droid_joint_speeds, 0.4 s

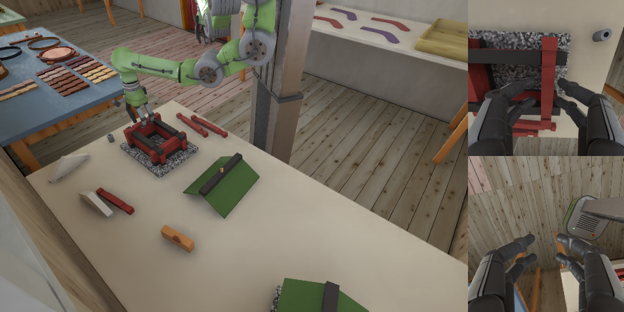R joints 93 -47 80 78 123 145 -81, 67 -494 216, 0 0 -100, -34 94 0, 33, tips 19 -25 146, 18 24 146, -18 24 147, -18 -24 147. L joints -30 -4 50 51 140 119 -69, 461 -26 114, 0 0 -100, 52 -86 0, 34, tips 19 25 146, 18 -25 147, -18 -25 147, -18 25 146. Torso joints 844. Base. Camera 390 912 756, -23 -68 -70, -95 33 0

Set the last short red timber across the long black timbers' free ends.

[0.00, 0.00, 0.00, 0.00, 0.00, 0.00, 0.00, 0.74, 0.000, 0.000, 0.000, 0.000, 0.000, 0.000, 0.000, 0.000, 0.000, 0.000, 0.000, 0.000, 0.33, -0.13, 0.13, 0.14, -0.12, 0.22, 0.25, 0.73, 0.000, 0.000, 0.000, 0.000, 0.000, 0.000, 0.000, 0.000, 0.000, 0.000, 0.000, 0.000, 0.000, 0.000, 0.000, 0.000]
